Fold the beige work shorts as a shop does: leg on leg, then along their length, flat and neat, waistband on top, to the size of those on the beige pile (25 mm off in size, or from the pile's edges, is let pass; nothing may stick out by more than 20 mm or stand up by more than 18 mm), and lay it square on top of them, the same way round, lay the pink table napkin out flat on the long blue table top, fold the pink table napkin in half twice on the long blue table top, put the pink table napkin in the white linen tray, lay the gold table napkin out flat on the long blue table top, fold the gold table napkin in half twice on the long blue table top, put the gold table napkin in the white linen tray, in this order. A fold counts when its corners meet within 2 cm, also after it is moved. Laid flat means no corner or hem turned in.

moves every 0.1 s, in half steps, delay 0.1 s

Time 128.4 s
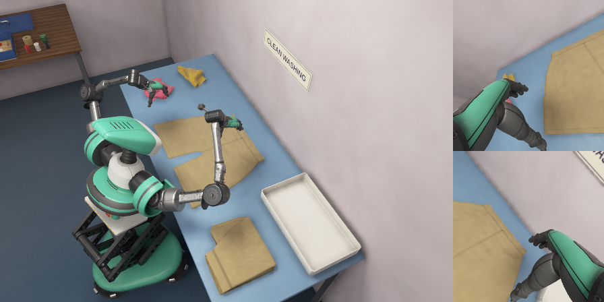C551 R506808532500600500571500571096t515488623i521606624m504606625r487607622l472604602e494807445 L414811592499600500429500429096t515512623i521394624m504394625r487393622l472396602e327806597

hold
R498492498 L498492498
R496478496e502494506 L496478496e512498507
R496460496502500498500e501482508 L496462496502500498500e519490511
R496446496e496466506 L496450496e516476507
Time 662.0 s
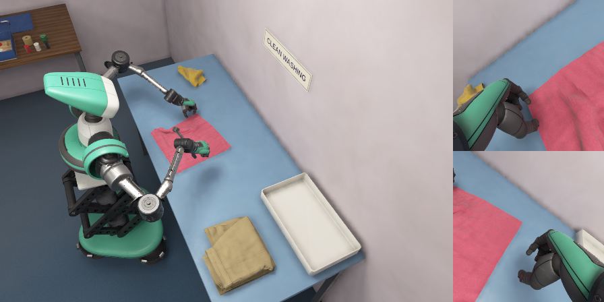C551 R471844527492599511584501554020t515522624i515572626m507544574r490540566l479539560e428806427 L451870624500600500421500439020t515478624i515429626m507456574r490460566l479461560e359791645

L506524496e512510495
L502512498
hold
hold
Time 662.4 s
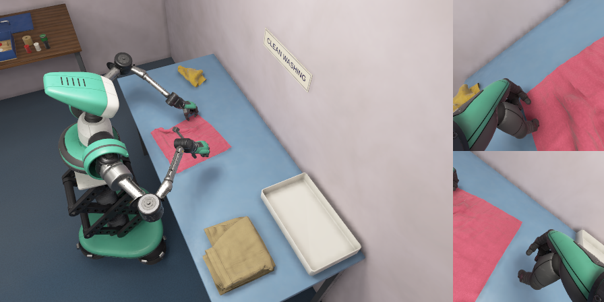C551 R471844527492599511584501554020t515522624i515572626m507544574r490540566l479539560e428805427 L453875624501600500421501439020t515478624i515429626m507456574r490460566l479461560e362793644

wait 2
L500500500
L498502500
L498504500
hold
L500502500
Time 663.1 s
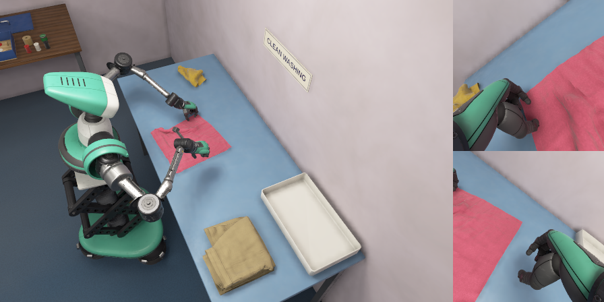C551 R471844527492599511584501554020t515522624i515572626m507544574r490540566l479539560e428805427 L452875624501600500421501439020t515478624i515429626m507456574r490460566l479461560e362793644

L500502500
hold
hold
hold
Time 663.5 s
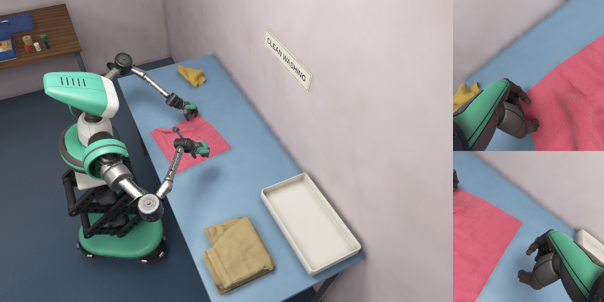C551 R471844527492599511584501554020t515522624i515572626m507544574r490540566l479539560e428805427 L452876624501600500421501439020t515478624i515429626m507456574r490460566l479461560e362793644

L504500502
L510500507
L515502511
L517502511
L517504511
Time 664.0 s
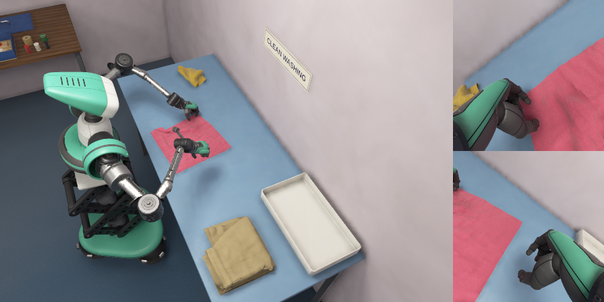C551 R471844527492599511584501554020t515522624i515572626m507544574r490540566l479539560e428805427 L454876625501600500421501439020t515478624i515429626m507456574r490460566l479461560e363794643

L517504511
L517502513t500499500
L517502513
L517502511t500498500
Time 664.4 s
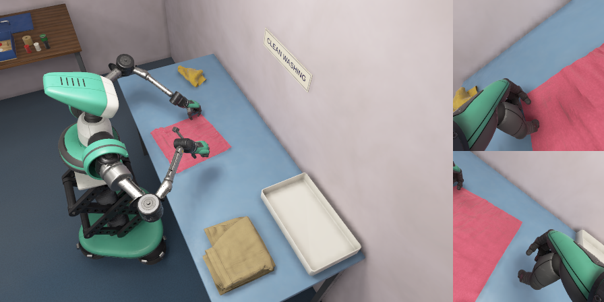C551 R471844527492599511584500554020t515522624i515572626m507544574r490540566l479539560e428805427 L458876627500600500421500439021t515479624i515429626m507456574r490460566l479461560e365794642

L517502511
L517502513
L517502513
L517502513
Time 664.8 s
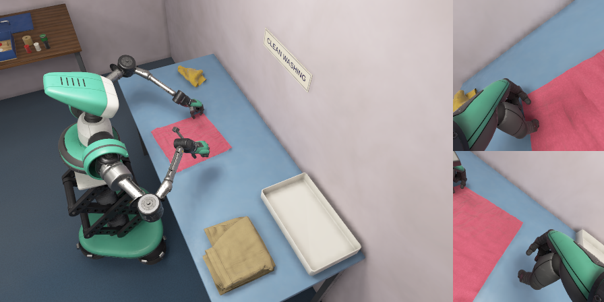C551 R471844527492599511584501554020t515522624i515572626m507544574r490540566l479539560e428805427 L461876629500600500421500439021t515478625i515429626m507456574r490460566l479461560e367795641

L517502511
L513502509
L506502506t501498500
L502502502
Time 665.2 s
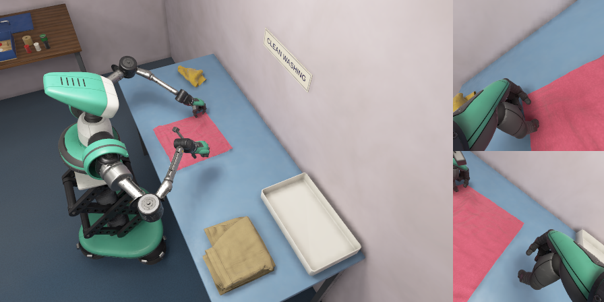C551 R471844527492599511584501554020t515522624i515572626m507544574r490540566l479539560e428805427 L465876632500600500421500439020t515478625i515429626m507456574r490460566l479461560e369796640

hold
hold
R500500504500502498500 L500494500
R500500506 L500482500
R501502512498502498500 L500466500t500500499
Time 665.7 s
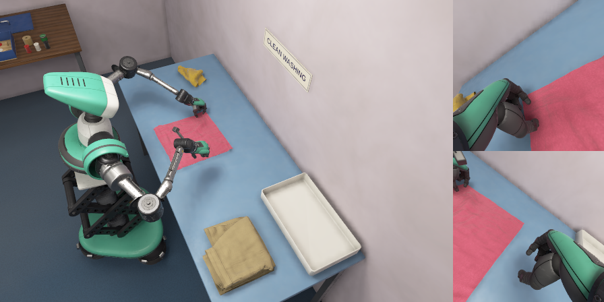C551 R471844527493599511584500554020t515522624i515572626m507544574r490540566l479539560e428806427 L465876632500600500421501439019t515477625i515429626m507456574r490460566l479461560e369796640

R501502516498502498500 L496456498t500501500
R501502520496504496500 L482452499500504500500
R501504522496504496500 L466452498500506500500e461472519
R503504522496504496500 L456456497500508500500
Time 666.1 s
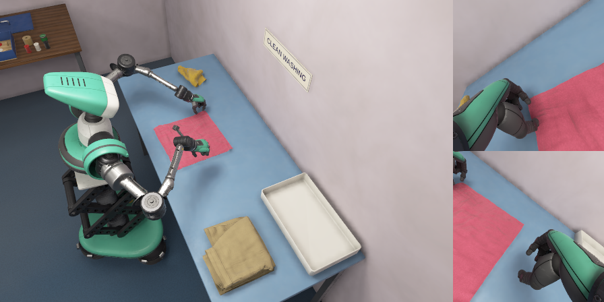C551 R471845529494599510585500553020t515522624i515572626m507544574r490540566l479539560e431807430 L465869632501600501421501439019t515477624i515429626m507456574r490460566l479461560e366793642

R503504520496502496500 L450462495500508500500
R503502520496502496500 L445464494498506502500
R503504518 L445466492498506502500
R505506520496502498500 L445468488500508502500
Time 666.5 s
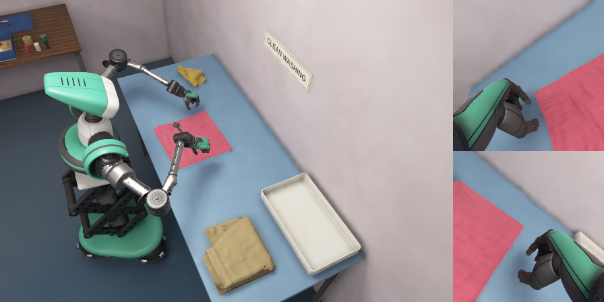C551 R472846534497600507586499551020t515522624i515572626m507544574r490540566l479539560e434808435 L454859631501600500417501444020t515477624i515429626m507456574r490460566l479461560e355788646

R505506522496502496500 L447470483500508500500e447492513
R504506524496504496500 L447474479500508500500e449490511
R504506524496504496500 L446476477500506500500
R503510522496504498500 L450480477500506502500
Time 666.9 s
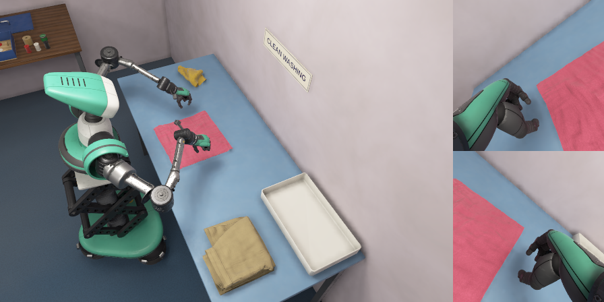C551 R473847538499600504587499550021t515522624i515572626m507544574r490540566l479539560e438810441 L444853628501600500415501448020t515477624i515429626m507456574r490460566l479461560e344787649

R503508520496504498500 L459484481500506502500
R501506516496502498500 L469490484498506502500
R503504510498502498500 L477494487
L488498493500502500500
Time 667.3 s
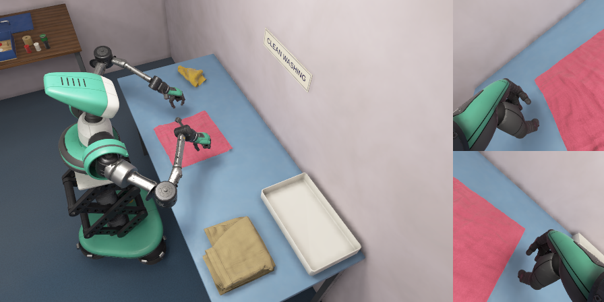C551 R474849543500600501588499547021t515522624i515572626m507544574r490540566l479539560e441811446 L433850623501600500412501452020t515477624i515429626m507456574r490460566l479461560e335788651

hold
R500500500
hold
hold
hold
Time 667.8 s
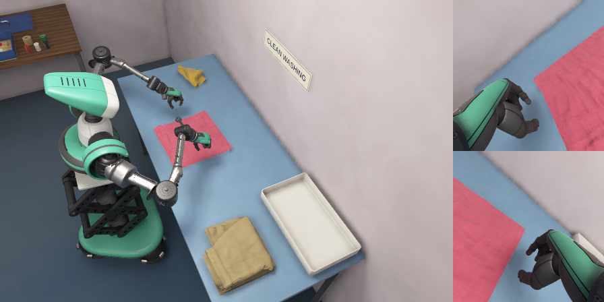C551 R474849543500600501588499547021t515522624i515572626m507544574r490540566l479539560e441811447 L432849623501600500412501453020t515477624i515429626m507456574r490460566l479461560e334788651

R500506502 L500506498
R500512506 L504512498
R503522510 L508522495
R505530514 L510530493
R507538516500498500500 L509538491
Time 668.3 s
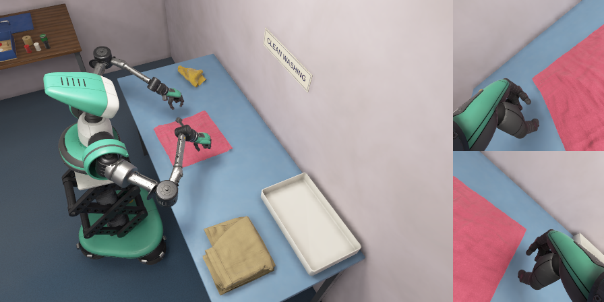C551 R474852544501600500588499547021t515522624i515572626m507544574r490540566l479539560e441813448 L432852622501600500412501453020t515477624i515429626m507456574r490460566l479461560e336788651

R507542516e503510514 L511540491500500500500e524502496
R505546514 L509544491
R503546512500500498500 L507544492
R501548508 L506546494
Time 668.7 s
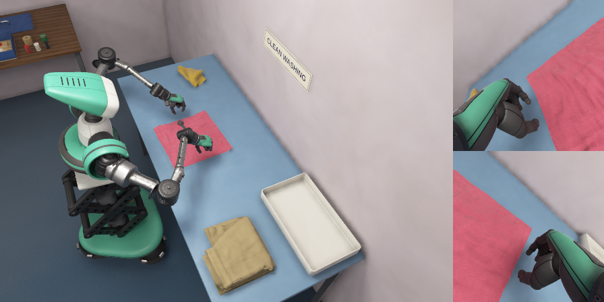C551 R476860548500600500588499547021t515522624i515572626m507544574r490540566l479539560e442815451 L435861620500600500412500453020t515477624i515429626m507456574r490460566l479461560e341789650

R498546506 L504546496500500500500
R498542504 L502544496
R498538502 L500538496
R498528500 L500528498
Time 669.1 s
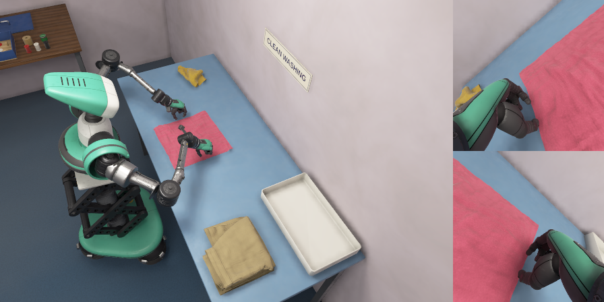C551 R476870549501600500588499547021t515522624i515572626m507544574r490540566l479539560e441819452 L436870619500600500412500453020t515477624i515429626m507456574r490460566l479461560e345793650

R498520500 L500518500e510500497
L498510500
R500502500
hold
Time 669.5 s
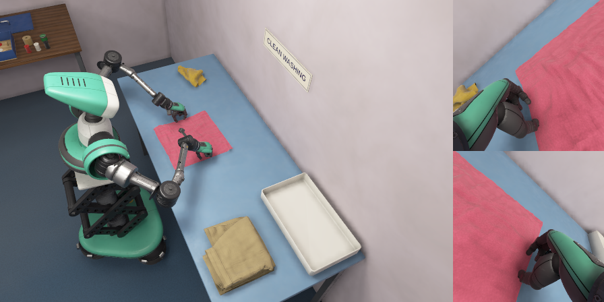C551 R476875549501600500588499547021t515522624i515572626m507544574r490540566l479539560e441821453 L436875619500600500412500453020t515477624i515429626m507456574r490460566l479461560e346794650

L500498500
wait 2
R500500500 L500500500
R500504500 L500504500
R500508500 L500508500
R500508500 L500510498
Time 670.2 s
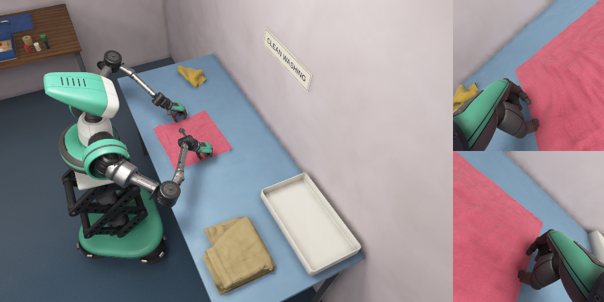C551 R476875549501600500588499547021t515522624i515572626m507544574r490540566l479539560e441822453 L436875619500600500412500453020t515477624i515429626m507456574r490460566l479461560e346794650

R500508500 L500510498
R500510500 L498510500
hold
R500510500 Lt501501500
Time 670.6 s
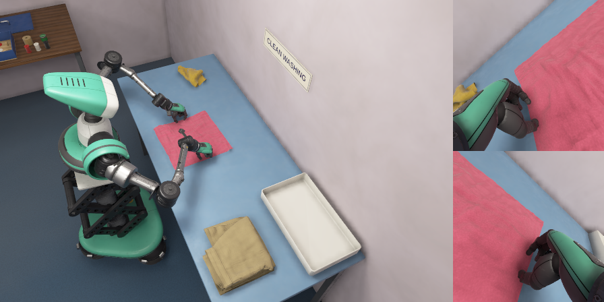C551 R476876549501600500588499547021t515522624i515572626m507544574r490540566l479539560e441822453 L436876619501600500412500453019t514477624i515429626m507456574r490460566l479461560e347794650

Lt501502500
Li499500500
hold
Rt500502500i500496499 Lt501499500i500503499
Rt501507499i501492498m500500498r500501498l500500498 Lt501493499i501508498m500500498r500500498l500500498
Rt501509498i501490498m500500497r500500497 Lt502488498i502512497m500500497r500500497
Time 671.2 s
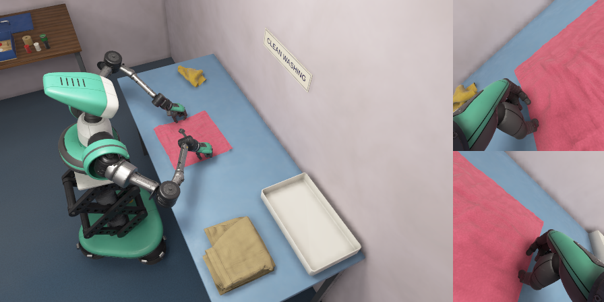C551 R476876549501600500588499547020t515522624i515571625m507544574r490540566l479539560e441822453 L436876619501600500412501453019t515477624i515429625m507456574r490460566l479461560e347795650

Rm500500497l501500497 L500510502t502487498i502511498m500500497l501500497
R502508500t501511498i501491498m500500497r500500497 Lt502485497i502512497m500500497r500500497
Rm500500497r500500497l501501497 Lt501491498i501508498m500500497r500500497l501499497
Rt501509498i501492498m500500497 Lt500495499i500505499m500500497
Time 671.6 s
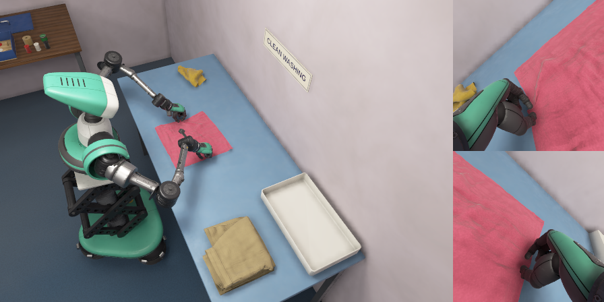C551 R476877549501600500588499547003t516533622i516559623m507544570r491540563l479539557e441822453 L435877619500600500412500453000t517462621i517444622m507456570r490460563l479461557e347795650

R500506500t500505500i500496500m500500497r500500497l500500498 Lt499501501i499499501m500500497r500500497l500500498
R500508500t500500501i500501501m500500497l500500498 L500506500t499503502i499497502m500500497l500500498
Rt499497502i499503502m500500497r499500497l500500498 L500508500t499505502i499496502m500500497r500499497
Rm500501498r499501498 L500510502t499505502i499496502m500499498r500499499l500499499
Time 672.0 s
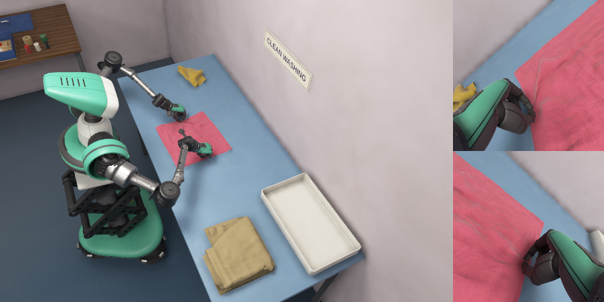C551 R476877549501600500588499547000t516538621i517555623m507544566r491540559l479540554e441822453 L436877619501600500412501453000t516461621i517445623m507456566r490460559l479460554e347795650

R500510500t500495502i499503502m500501500r499502500l500501500 Lm500500501r500498500l500499500
Rt500495502i499504502m500500502r500501501 Lt499506502i499495502r500499501l500500501
Rt500493502i499507502m500498503r500500502l500500503 L498510502t499508502i499493502m500502503r500500503l500500503
Rt500491502i499509502m499498505r500499506l500499503 Lt499510502i498491502m500502504r500500504l500501503
Rt500490502i499510502m499500507 Li498491502m499500507r500500504
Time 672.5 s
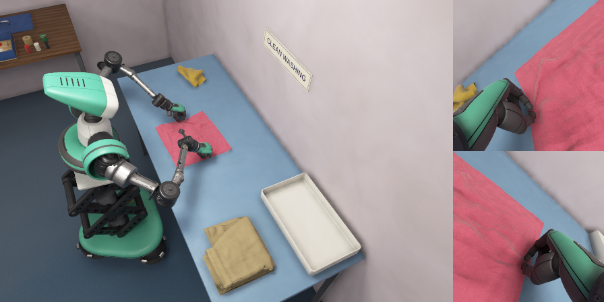C551 R476876549502600501588498547000t516537622i516556624m507543567r490541560l478540554e441822453 L436876619501600500412501453000t516463622i516443623m507457568r490459561l478460555e347795650

Rt499490502i498510501r500500504l500500502 Lt500509502i499491502r499499503l500500502
R502512498t499490502i498510501r500500502l500500502 Lt500509502i499491502r500500502l500500502
R502510498t499490502i498509501m500501502r500500502 L498510502t500509503i499491502
Rt499490502i499507501m500500501l500500502 Lt500509503i499491502r500501501l500500502
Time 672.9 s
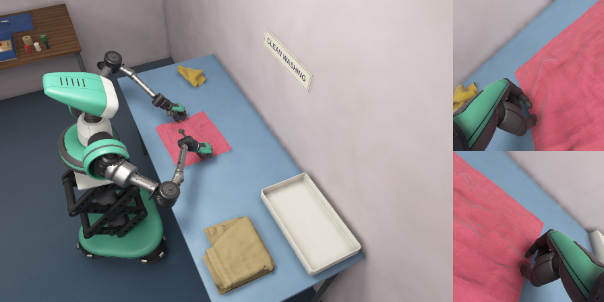C551 R476876549502600501588498547007t515532623i515565625m506544574r490540565l478540557e441822453 L436876619501600500412501453007t515469623i516437625m506457574r490458564l478460558e347795650

Rt500499501i500501500l501499502 Lt500504502i499497501r500501501l501500501
Rt500506499i501493498m500500498r500500499l501500500 L498512500
Rt501512497i502486497m500500497r500500497l501500498 L498512500i500502500r500501501l501501501
Rt502517495i503483495m500500497 L498510502i500502500
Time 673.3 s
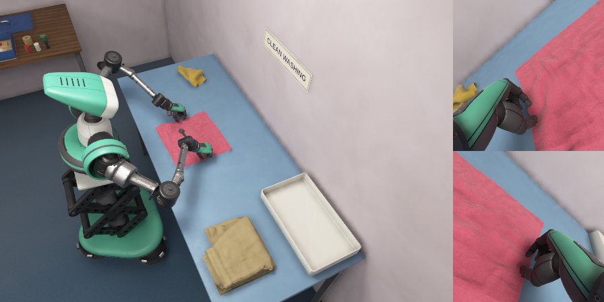C551 R476876549501600500588499547007t515532623i515564624m506544573r490540566l479539559e441822453 L436876619501600500412501453010t515469625i515433626m506457574r490460565l479460559e347795650

Rt502519493i503482493m500500497r500500497l501500497 Lt500501500i500504499
Rt501512496i502489496m500500497r500500497 Li500505499
Rt501509497i501491497m500500497r500500497l501500498
R500508500t501507498i501493498m500500497r500500497l500500498 L498510500i500503500
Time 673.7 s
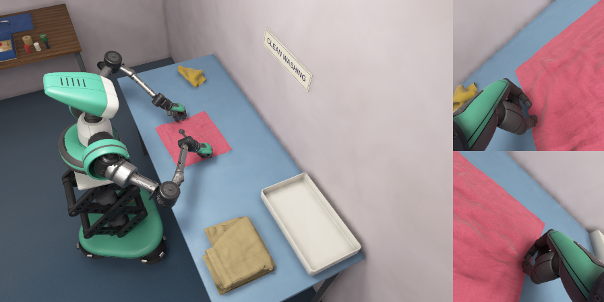C551 R476877549501600500588499547000t516541621i517555622m506544570r490540562l479540556e441822453 L436876619501600500412501453008t515470624i515436625m506457574r490460566l479461560e347795650

Rt500504499i500495499m500500497r500500497l500500498
R500510500t500501500i500499500m500500497l500500498
Rm500500497r500501497l500501498 Lt500499500i500503500
Rt500499501i500501501m500500497 Lt500494498i501507498m500500499r500499499l500499498
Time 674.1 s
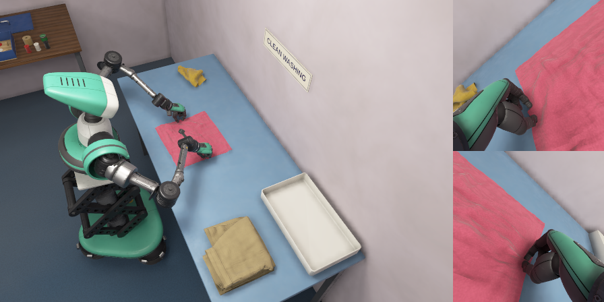C551 R476877549502600500588498547000t516541622i516555623m506544566r490540559l479540553e441822453 L436876619501600500412501453007t515469624i515438626m506457574r490460566l479461560e347795650

Rt500498501m500501499r500501499 Lt501489497i502511496m500500497r500500497l501500497
Ri500502501r499502500l500501501 Lt501492498i501507498l501500497
Rt500502500i500498500m500500501 L500508502t501491498i501507498m500500497r500500497l501500497
Ri500497499l500501500 L500508502t501491497i501508497m500500497r500500497
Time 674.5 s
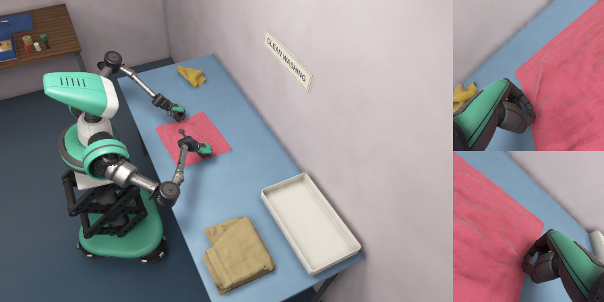C551 R476877549502600501588498547000t516541622i517556623m506545564r490542558l478541552e441822453 L435876619501600500412500453000t515462622i517447623m506457571r490460563l479461557e347795650

Rm500500499r500501499l500500499 L500510502m500500497r500500497l500500498
Lt501494498i501505498m500500497r500500497l500500498
R502510498t501506498i501493498 Lt501492498i501507498m500500497r500500497l500500498
Rt501508497i501491497r500500499 Lm500500497l500499498
